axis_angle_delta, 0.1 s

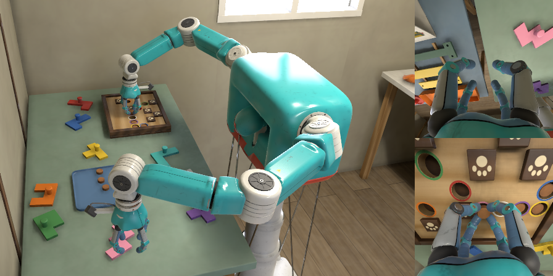R 409 -545 41, -1 0 -100, 74 67 0, 19, tips 0 -17 122, 16 0 123, 0 15 123, -16 0 123. L 577 321 177, 1 1 -100, 52 -85 -1, 45, tips 0 29 123, 29 0 123, 0 -29 123, -29 0 123. Base. Camera 696 1074 993, -31 -77 -55, -94 33 6

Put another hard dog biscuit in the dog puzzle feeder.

right position: 0.0 0.0 -0.4; gripper: 0.4; thumb: 0.0 1.2 -0.6; index: -1.8 0.0 -1.0; middle: 0.0 -1.9 -1.0; ring: 1.9 0.0 -1.0
left position: 0.0 0.0 0.0; gripper: 4.4; thumb: 0.0 -0.1 0.0; index: -0.1 0.0 0.0; middle: 0.0 0.0 0.0; ring: 0.0 0.0 0.0
base: 0.0 0.0 0.0
